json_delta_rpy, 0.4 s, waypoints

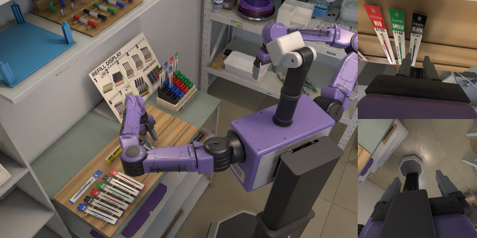R 383 -182 297, 0 0 -100, 0 -100 0, 94. L 428 367 59, -34 -18 -92, 47 -88 1, 32. Base. Camera -520 662 1265, 62 -28 -73, -43 -90 -1

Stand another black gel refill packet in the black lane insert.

{"right": {"position": {"x": 0.3, "y": -0.8, "z": -0.2}}, "left": {"position": {"x": -6.8, "y": 6.9, "z": -15.1}, "rotation": {"roll": -0.7, "pitch": 2.4, "yaw": -0.2}}, "base": {"forward": -0.1, "left": 0.0, "turn_left": 0.0}}
